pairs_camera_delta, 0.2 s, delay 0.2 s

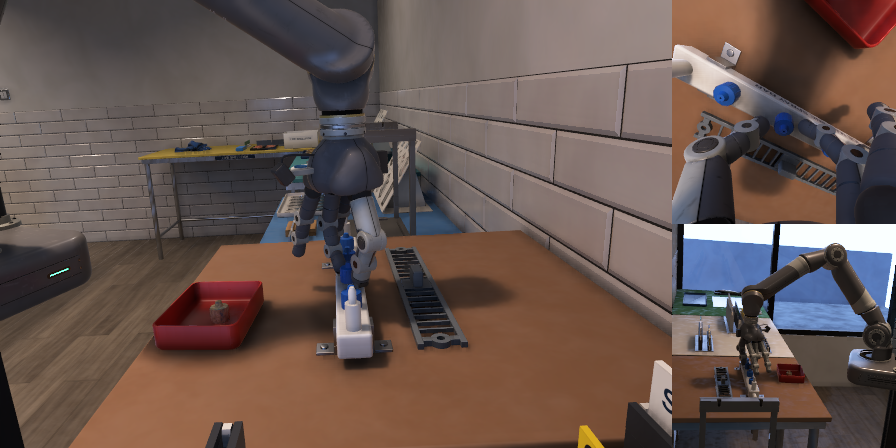R 18 55 675, 5 97 25, -47 -20 86, 36, tips 0 -31 176, 30 107 170, 0 29 178, -30 107 170. Camera 296, -5 -97 -25

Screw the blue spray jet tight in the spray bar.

position x=+0 y=+1 z=+0 rotation rx=-2.5 ry=-46.5 rz=-12.2 grip=-1 thumb thumb_x=+0 thumb_y=-1 thumb_z=+0 index index_x=+0 index_y=+0 index_z=+0 middle middle_x=+0 middle_y=+0 middle_z=+0 ring ring_x=+0 ring_y=-1 ring_z=+0
